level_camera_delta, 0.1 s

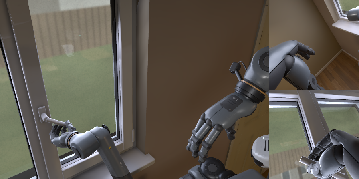R -286 626 807, -27 -13 95, -73 67 -12, 11, tips 15 28 124, 24 54 125, 6 56 124, -13 57 121. L 192 408 466, -1 100 0, 91 0 42, 96, tips 17 13 122, 29 -106 124, 6 -107 125, -18 -107 121. Camera 2280, 0 49 87, 100 0 0

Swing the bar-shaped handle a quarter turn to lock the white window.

R479518490488499514489t509543479i498480491m500493496r500493497 L500500501500500500500
